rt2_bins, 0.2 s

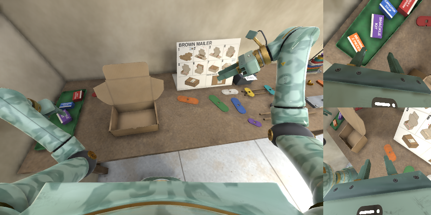R 534 -260 265, 19 66 -73, 89 -43 -17, 39. L 400 502 128, 28 20 -94, 62 -78 2, 62. Base. Head 0 54. Camera 145 0 567, 58 0 -81, 0 -100 0

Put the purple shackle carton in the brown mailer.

0 128 128 128 128 128 128 164 128 128 128 128 128 128 111 145 127 123 128 128
